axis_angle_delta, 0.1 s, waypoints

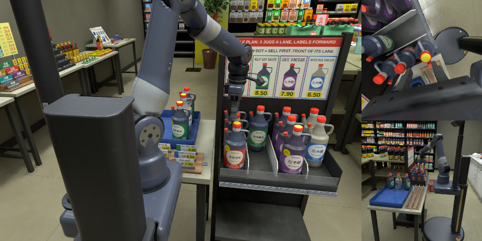R 363 -282 259, 0 0 -100, -99 17 0, 52. Base. Camera -513 -222 642, 89 16 -44, 16 -99 -2

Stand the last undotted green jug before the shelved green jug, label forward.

position: 1.0 0.5 -0.1; rotation: 0.92 0.39 0.03 0.3
base: 0.0 0.0 0.0
